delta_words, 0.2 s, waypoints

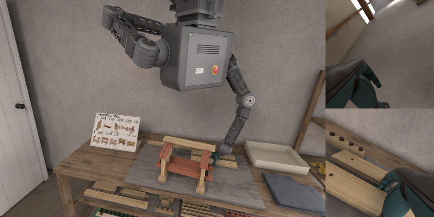R 428 807 1076, -15 99 5, 21 -1 98, 70, tips 15 4 124, 24 89 126, 6 90 125, -10 40 66. L 160 -145 1331, 22 0 97, -86 47 20, 22, tips 16 -21 124, 15 -72 125, 7 -43 74, -10 -40 66. Base. Camera 842, 1 34 94, 100 -4 0

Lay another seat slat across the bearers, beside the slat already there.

R down 1 near 1 tipaway 0 close 9t500505500i500496500m500495500r500500499 L right 0 B500500500
